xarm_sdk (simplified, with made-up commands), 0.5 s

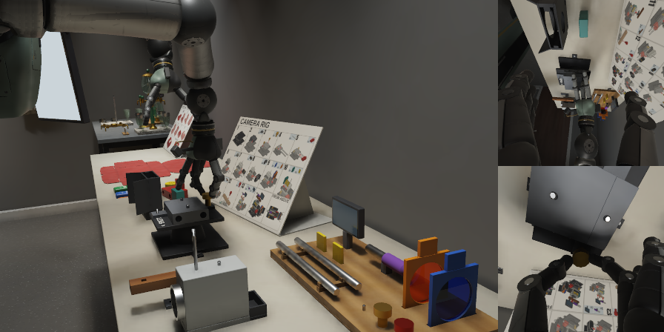R 485 118 100, -1 0 -100, -43 90 0, 22, tips 0 -21 144, 23 90 139, 0 19 146, -23 87 141. L 452 354 278, -1 -48 -88, 100 0 -1, 126, tips 0 76 145, 23 -74 147, 0 -74 147, -23 -74 147. Base. Camera 207 -991 406, 33 92 -21, 94 -35 -5
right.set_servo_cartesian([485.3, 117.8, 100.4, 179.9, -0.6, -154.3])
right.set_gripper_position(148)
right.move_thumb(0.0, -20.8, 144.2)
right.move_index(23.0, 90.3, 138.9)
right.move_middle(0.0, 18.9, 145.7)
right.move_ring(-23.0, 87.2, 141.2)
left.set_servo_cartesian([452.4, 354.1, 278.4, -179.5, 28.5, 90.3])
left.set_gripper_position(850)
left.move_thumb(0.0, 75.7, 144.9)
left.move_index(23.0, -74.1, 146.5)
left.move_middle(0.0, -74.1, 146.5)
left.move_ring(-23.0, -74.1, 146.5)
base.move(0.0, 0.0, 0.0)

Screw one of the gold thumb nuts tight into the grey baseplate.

right.set_servo_cartesian([484.4, 117.5, 100.1, 180.6, -0.1, -215.8])
right.set_gripper_position(23)
right.move_thumb(0.0, -10.6, 140.9)
right.move_index(23.0, 84.4, 142.5)
right.move_middle(0.0, 3.7, 140.2)
right.move_ring(-23.0, 88.9, 140.0)
left.set_servo_cartesian([451.8, 354.1, 278.9, -179.5, 28.4, 90.2])
base.move(0.0, -0.1, 0.0)
